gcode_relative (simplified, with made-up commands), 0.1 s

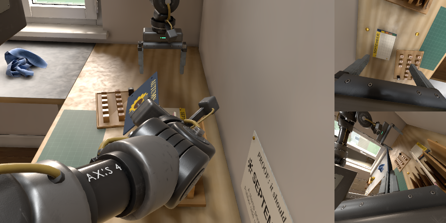R 458 -59 271, -26 94 -23, 72 3 -69, 2. L 473 260 214, 0 0 -100, -100 -6 0, 110. Base. Camera 484 -581 602, 1 84 -54, 100 1 4

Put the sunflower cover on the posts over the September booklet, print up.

T1 G91 G1 X0.3 Y6.3 Z0.8 A-0.4 B3.7 C0.2 S0.2
T2 G91 G1 X-5.4 Y-10.1 Z14.2 A0.1 B0.2 C0.6 S110.0
